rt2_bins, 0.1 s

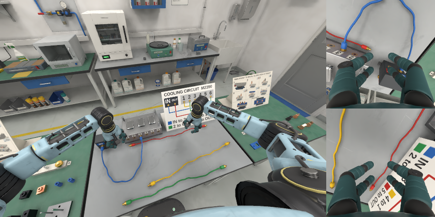R 476 -310 115, 3 2 -100, 85 53 3, 28, tips 19 -22 131, 19 22 131, -19 22 131, -19 -22 131. L 489 146 141, 0 1 -100, -41 91 0, 31, tips 19 24 131, 19 -24 131, -19 -24 131, -19 24 131. Base. Camera 132 -23 715, 67 -19 -72, -27 -96 0

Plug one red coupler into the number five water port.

0 133 109 127 128 128 114 191 128 128 128 128 128 128 128 128 128 128 128 128 126 114 131 128 128 141 183 128 128 128 128 128 128 128 128 128 128 128 128 128 128 128
